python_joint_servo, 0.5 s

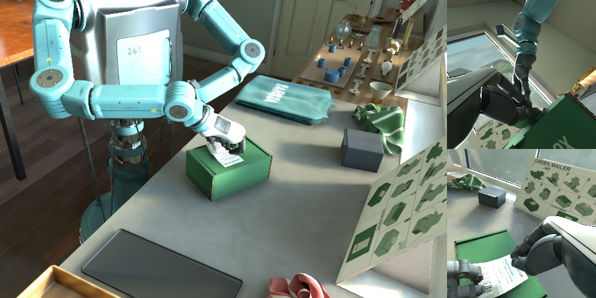R joints 73 31 -68 80 85 -51 21, 574 -53 133, -23 44 -87, 88 48 0, 0, tips 14 39 124, 22 48 125, 4 49 125. L joints 66 17 -110 104 -48 -83 106, 498 -43 114, 83 -25 -50, -46 20 -87, 0, tips 15 -40 124, 21 -50 125, 5 -51 125. Torso joints 314. Base. Camera 1117 -706 688, -55 63 -55, 72 69 8
right.servo_j([1.272, 0.544, -1.188, 1.399, 1.476, -0.890, 0.360])
right.gripper.move(0.000)
right.move_thumb(0.014, 0.039, 0.124)
right.move_index(0.022, 0.048, 0.125)
right.move_middle(0.004, 0.049, 0.125)
left.servo_j([1.151, 0.293, -1.923, 1.820, -0.831, -1.443, 1.844])
left.gripper.move(0.000)
left.move_thumb(0.015, -0.040, 0.124)
left.move_index(0.021, -0.050, 0.125)
left.move_middle(0.005, -0.051, 0.125)
torso.move(0.314)
base.move(0.000, 0.000, 0.000)

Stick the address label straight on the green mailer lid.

right.servo_j([1.214, 0.524, -1.191, 1.350, 1.469, -0.843, 0.302])
right.move_thumb(0.014, 0.042, 0.123)
right.move_index(0.022, 0.050, 0.125)
left.servo_j([1.148, 0.290, -1.923, 1.822, -0.832, -1.445, 1.840])
left.move_thumb(0.018, -0.046, 0.122)
left.move_index(0.021, -0.045, 0.124)
left.move_middle(0.005, -0.050, 0.124)
